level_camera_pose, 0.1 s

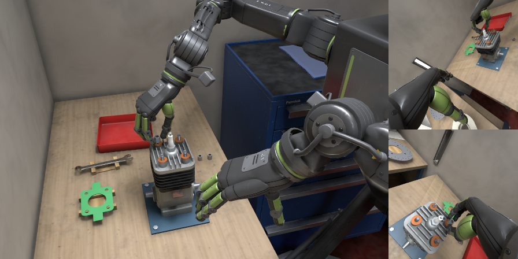R -92 501 686, 0 100 0, -86 0 -50, 16, tips 15 32 124, 24 63 126, 6 63 125, -10 42 64, -21 39 59. L 75 430 383, 0 100 0, 96 0 -28, 96, tips 15 12 123, 21 -106 124, 4 -106 125, -13 -107 122, -28 -104 102. Base. Camera 706, 0 57 82, 100 0 0
R477625422500600500414500450016t500500500i500500500m500500500r500500500l500500500 L519607346500600500596500472096t500500500i500500500m500500500r500500500l500500500 B500500500

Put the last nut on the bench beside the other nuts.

R477625421504600500400504492016m500499500r500500501l501500500
